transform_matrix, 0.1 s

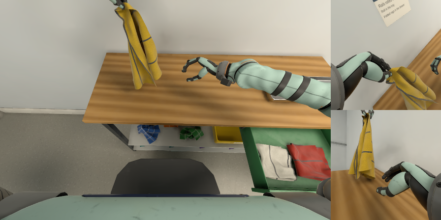R 486 -85 975, -2 72 -69, 83 40 39, 26, tips 13 20 105, 18 58 105, 4 59 105. L 517 111 1193, 14 -35 -93, -91 32 -25, 0, tips 14 -37 103, 19 -46 105, 4 -45 104. Base. Head 0 55. Camera 126 0 1355, 47 0 -88, 0 -100 0
right matrix: -0.558 0.830 -0.025 0.486 0.563 0.400 0.723 -0.085 0.610 0.389 -0.690 0.975; gripper: 0.026; thumb: 0.013 0.020 0.105; index: 0.018 0.058 0.105; middle: 0.004 0.059 0.105
left matrix: -0.389 -0.911 0.135 0.517 -0.881 0.325 -0.345 0.111 0.271 -0.253 -0.929 1.193; gripper: 0.000; thumb: 0.014 -0.037 0.103; index: 0.019 -0.046 0.105; middle: 0.004 -0.045 0.104
base: 0.000 0.000 0.000
head: 0.001 0.959

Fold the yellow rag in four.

right matrix: -0.507 0.858 -0.078 0.488 0.534 0.384 0.753 -0.084 0.676 0.340 -0.654 0.980; gripper: 0.024; thumb: 0.013 0.021 0.105; middle: 0.004 0.058 0.105
left matrix: -0.399 -0.908 0.129 0.517 -0.872 0.333 -0.359 0.101 0.283 -0.255 -0.925 1.209; thumb: 0.015 -0.052 0.096; index: 0.017 -0.034 0.099; middle: 0.004 -0.040 0.102
head: -0.001 0.959
